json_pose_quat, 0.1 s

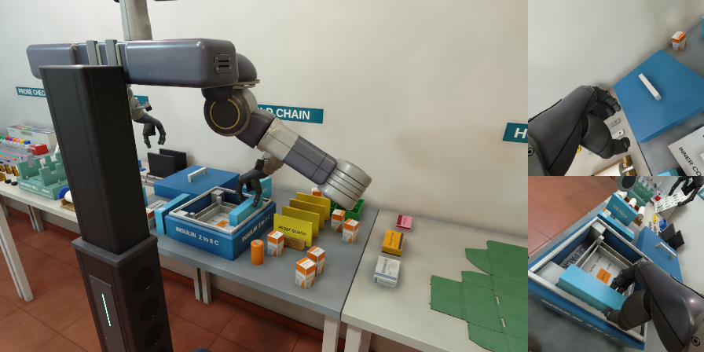R 306 -113 128, -4 0 -100, 1 100 0, 27, tips 15 26 124, 24 68 126, 6 67 125, -10 43 56, -22 42 51. L 383 389 252, 0 0 -100, -100 0 0, 48, tips 15 -15 124, 23 -78 125, 6 -78 125, -10 -40 66, -21 -39 60. Base. Camera -495 -605 589, 82 44 -36, 48 -88 0
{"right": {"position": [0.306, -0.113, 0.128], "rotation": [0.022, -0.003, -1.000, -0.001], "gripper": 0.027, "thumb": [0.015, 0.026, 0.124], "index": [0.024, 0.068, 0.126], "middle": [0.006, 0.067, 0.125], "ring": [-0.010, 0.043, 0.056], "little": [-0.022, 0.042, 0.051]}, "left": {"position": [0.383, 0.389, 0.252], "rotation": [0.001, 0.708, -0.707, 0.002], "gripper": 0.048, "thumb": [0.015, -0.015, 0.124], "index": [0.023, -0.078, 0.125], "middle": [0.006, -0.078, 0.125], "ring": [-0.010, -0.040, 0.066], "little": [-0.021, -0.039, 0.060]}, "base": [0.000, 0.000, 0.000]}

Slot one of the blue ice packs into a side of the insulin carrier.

{"right": {"position": [0.307, -0.113, 0.116], "rotation": [0.022, -0.003, -1.000, -0.005], "gripper": 0.012, "thumb": [0.018, 0.058, 0.112], "index": [0.022, 0.049, 0.120], "middle": [0.006, 0.053, 0.120], "little": [-0.021, 0.041, 0.052]}, "left": {"thumb": [0.015, -0.014, 0.124], "index": [0.023, -0.079, 0.125], "middle": [0.007, -0.078, 0.125], "ring": [-0.010, -0.040, 0.067], "little": [-0.021, -0.039, 0.059]}}
